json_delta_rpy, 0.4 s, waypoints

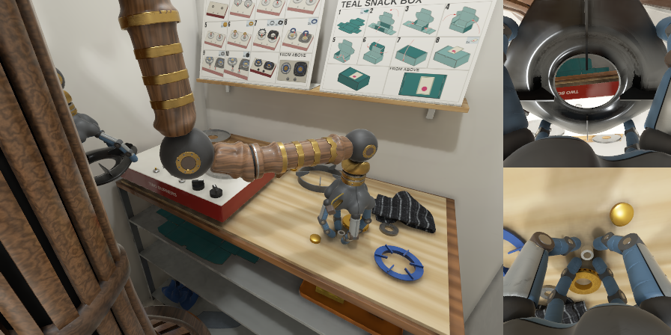R 234 -666 831, 0 0 -100, 99 14 0, 36, tips 0 -28 179, 27 0 179, 0 28 179, -27 0 179. L 296 126 982, 14 -10 -98, -17 98 -12, 195, tips 0 126 167, 127 0 167, 0 -127 168, -127 0 168. Base. Camera -374 -473 1362, 88 11 -47, 12 -99 -1

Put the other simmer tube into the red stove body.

{"right": {"position": {"x": 0.1, "y": 0.0, "z": 0.0}, "rotation": {"roll": -0.1, "pitch": 0.0, "yaw": 0.0}, "grip": 0.13, "thumb": {"thumb_x": 0.0, "thumb_y": 5.0, "thumb_z": 0.0}, "index": {"index_x": -5.0, "index_y": 0.0, "index_z": 0.0}, "middle": {"middle_x": 0.0, "middle_y": -5.0, "middle_z": 0.0}, "ring": {"ring_x": 5.0, "ring_y": 0.0, "ring_z": 0.0}}, "left": {"position": {"x": -0.3, "y": -0.1, "z": 1.0}, "rotation": {"roll": 0.0, "pitch": -0.1, "yaw": 0.0}, "thumb": {"thumb_x": -4.0, "thumb_y": -41.9, "thumb_z": 11.0}, "index": {"index_x": -66.1, "index_y": -0.1, "index_z": 13.0}, "middle": {"middle_x": 1.0, "middle_y": 66.0, "middle_z": 13.0}, "ring": {"ring_x": 62.9, "ring_y": -0.9, "ring_z": 13.0}}, "base": {"forward": 0.1, "left": 0.0, "turn_left": 0.0}}
